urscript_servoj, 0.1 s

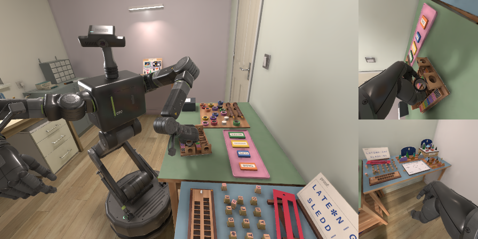R joints 65 115 -50 121 111 -47 34, 380 -414 224, 12 45 -88, 97 -26 0, 21, tips 15 21 125, 15 71 125, 6 43 75, -10 40 66, -21 39 60. L joints 118 0 -125 91 98 -105 111, 437 107 73, -42 43 -80, -72 -70 0, 24, tips 14 -19 124, 15 -71 125, 6 -45 63, -10 -43 56, -22 -42 51. Torso joints 204. Base. Camera 847 -412 547, -59 66 -46, 76 64 -6
servoj([1.1391, 2.0022, -0.8645, 2.1167, 1.9460, -0.8236, 0.5961]) # right
rq_move(199) # right
set_thumb([0.015, 0.021, 0.125]) # right
set_index([0.015, 0.071, 0.125]) # right
set_middle([0.006, 0.043, 0.075]) # right
set_ring([-0.010, 0.040, 0.066]) # right
set_little([-0.021, 0.039, 0.060]) # right
servoj([2.0545, 0.0038, -2.1898, 1.5871, 1.7063, -1.8239, 1.9426]) # left
rq_move(191) # left
set_thumb([0.014, -0.019, 0.124]) # left
set_index([0.015, -0.071, 0.125]) # left
set_middle([0.006, -0.045, 0.063]) # left
set_ring([-0.010, -0.043, 0.056]) # left
set_little([-0.022, -0.042, 0.051]) # left
set_torso([0.204])
set_base([0.000, 0.000, 0.0000])

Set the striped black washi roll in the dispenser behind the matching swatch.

rq_move(200) # right
set_thumb([0.014, 0.022, 0.125]) # right
set_index([0.016, 0.071, 0.125]) # right
servoj([2.0232, -0.0057, -2.2025, 1.5742, 1.6881, -1.8088, 1.9547]) # left
rq_move(231) # left
set_thumb([0.015, -0.036, 0.121]) # left
set_index([0.018, -0.055, 0.121]) # left
set_middle([0.006, -0.044, 0.063]) # left
set_ring([-0.010, -0.042, 0.056]) # left
set_base([0.000, 0.000, -0.0002])
